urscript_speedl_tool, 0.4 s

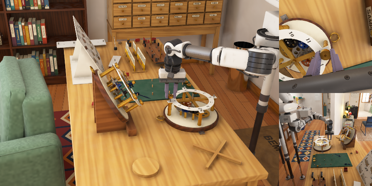R 151 723 1321, 0 100 0, -100 0 -6, 24. Base. Camera 848, 1 48 88, 100 -2 0

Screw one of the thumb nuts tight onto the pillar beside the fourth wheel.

speedl(in_tool([0.001, 0.001, 0.009, 0.00, 0.00, 0.00]), a=5)
rq_move(255)
set_base([0.000, 0.000, 0.000])
